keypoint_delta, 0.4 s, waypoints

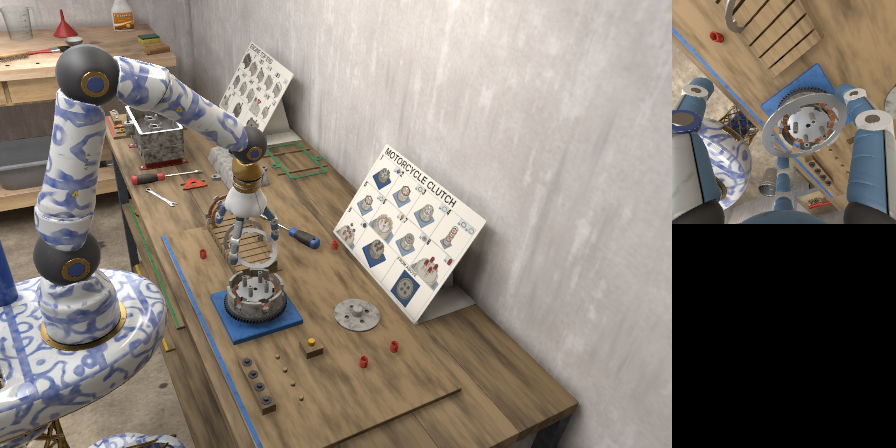R -159 744 1031, -7 99 9, 76 11 -64, 137, tips 0 -88 143, 62 35 149, -62 34 149. Base. Camera 919, 4 56 83, 100 -7 0

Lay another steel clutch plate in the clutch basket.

R479531478552539438548460483t500500499i495499501m505499501 B501500500
